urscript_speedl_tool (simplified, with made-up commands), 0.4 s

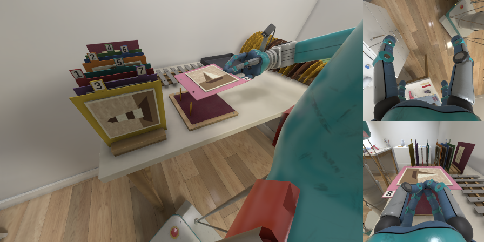R 143 163 364, -92 10 -37, -20 70 68, 0, tips 0 -5 122, 9 0 124, 0 8 123, -7 0 123. L -519 -99 -222, 0 100 -1, 71 1 71, 126, tips 0 73 123, 73 0 123, 0 -73 123, -73 0 123. Base. Head -45 46. Camera 248, 0 72 70, 100 0 0

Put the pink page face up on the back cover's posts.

right: speedl(in_tool([-0.008, 0.009, 0.002, -0.05, -0.02, -0.02]), a=5)
right: rq_move(255)
right: set_thumb([0.000, -0.003, 0.000])
right: set_index([0.000, 0.000, 0.000])
right: set_middle([0.000, 0.000, 0.000])
right: set_ring([0.000, 0.000, 0.000])
left: speedl(in_tool([0.000, 0.000, 0.000, 0.00, 0.00, 0.00]), a=5)
left: rq_move(0)
left: set_thumb([0.000, 0.000, 0.000])
left: set_index([0.000, 0.000, 0.000])
left: set_middle([0.000, 0.000, 0.000])
left: set_ring([0.000, 0.000, 0.000])
set_base([0.000, 0.000, 0.000])
set_head([0.00, 0.00])
